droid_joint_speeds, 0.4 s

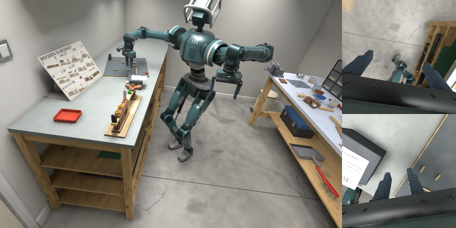R joints 81 62 -79 106 -93 94 30, 442 -299 123, 0 1 -100, 23 -97 -1, 35. L joints 7 109 0 91 -71 97 -134, 353 535 268, -1 1 -100, 71 -71 -1, 110. Torso joints 405. Base. Camera 1074 975 690, -54 -60 -58, -79 61 10

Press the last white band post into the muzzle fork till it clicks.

[0.00, 0.00, 0.00, 0.00, 0.00, 0.00, -0.01, 0.68, -0.01, 0.00, 0.01, 0.00, 0.00, 0.00, 0.01, 0.00, 0.000, 0.000, 0.142, -0.368]
